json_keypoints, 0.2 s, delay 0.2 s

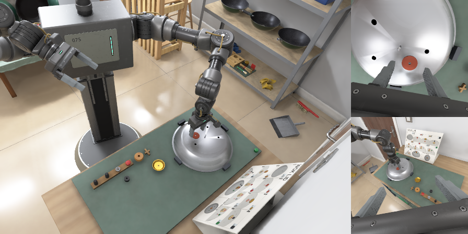R 399 -66 1321, 46 69 -56, 85 -53 4, 110. L 522 370 953, 0 0 -100, 24 -97 0, 63. Base. Camera 1082 -99 1904, -55 33 -77, 40 91 10
{"right": {"points": [344.1, -148.6, 1387.8, 344.4, -31.2, 1318.1, 454.5, -100.1, 1323.9]}, "left": {"points": [522.4, 370.0, 1073.5, 532.3, 329.3, 953.6, 512.6, 410.0, 953.4]}, "base": [0.0, 0.0, 0.000]}

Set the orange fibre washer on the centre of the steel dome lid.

{"right": {"points": [344.0, -148.5, 1387.8, 344.3, -31.1, 1318.1, 454.5, -100.0, 1324.0]}, "left": {"points": [522.6, 370.6, 1068.1, 532.0, 331.9, 948.2, 513.2, 408.7, 948.0]}}
